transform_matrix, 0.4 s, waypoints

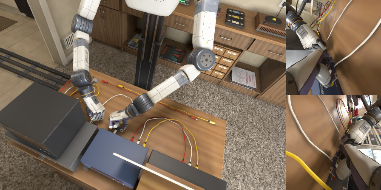R 592 -97 820, 52 -10 -85, 9 99 -7, 0, tips 17 38 105, 19 52 107, 6 44 63, -10 42 56, -22 41 51. L 603 29 821, 53 2 -85, 8 99 7, 0, tips 18 -35 106, 21 -50 107, 7 -44 65, -10 -41 58, -21 -40 52. Camera 916 187 1572, -60 -10 -79, -30 95 10
right matrix: -0.851 0.086 0.518 0.592 0.039 0.994 -0.101 -0.097 -0.524 -0.065 -0.849 0.820; gripper: 0.000; thumb: 0.017 0.038 0.105; index: 0.019 0.052 0.107; middle: 0.006 0.044 0.063; ring: -0.010 0.042 0.056; little: -0.022 0.041 0.051
left matrix: -0.844 0.081 0.530 0.603 0.106 0.994 0.016 0.029 -0.526 0.069 -0.848 0.821; gripper: 0.000; thumb: 0.018 -0.035 0.106; index: 0.021 -0.050 0.107; middle: 0.007 -0.044 0.065; ring: -0.010 -0.041 0.058; little: -0.021 -0.040 0.052

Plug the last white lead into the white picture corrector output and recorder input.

right matrix: -0.850 0.087 0.520 0.603 0.040 0.994 -0.100 -0.098 -0.526 -0.065 -0.848 0.821; thumb: 0.019 0.054 0.096; index: 0.022 0.038 0.097; middle: 0.006 0.045 0.062; ring: -0.011 0.043 0.055; little: -0.021 0.041 0.051
left matrix: -0.840 0.081 0.536 0.614 0.107 0.994 0.018 0.028 -0.531 0.072 -0.844 0.822; thumb: 0.019 -0.047 0.100; index: 0.022 -0.039 0.100; middle: 0.007 -0.045 0.063; ring: -0.010 -0.042 0.056; little: -0.021 -0.041 0.052
